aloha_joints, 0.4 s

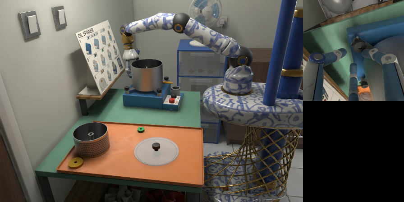R joints -1 55 -26 54 26 83 -155, 635 -79 122, -11 11 -99, -69 70 15, 36, tips 0 -26 147, 22 17 147, -22 13 147. Torso joints 451. Base. Camera 280 1199 594, 17 -88 -44, -98 -17 -4
[-0.026, 0.958, -0.459, 0.936, 0.450, 1.457, -2.713, 0.26, 0.000, -0.026, 0.147, 0.022, 0.017, 0.147, -0.022, 0.013, 0.147, 0.451, 0.000, 0.000, 0.000]

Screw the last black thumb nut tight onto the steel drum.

[-0.024, 0.898, -0.420, 1.073, 0.362, 1.371, -2.994, 0.25, 0.000, -0.026, 0.147, 0.022, 0.012, 0.146, -0.022, 0.013, 0.147, 0.451, 0.000, 0.000, -0.001]
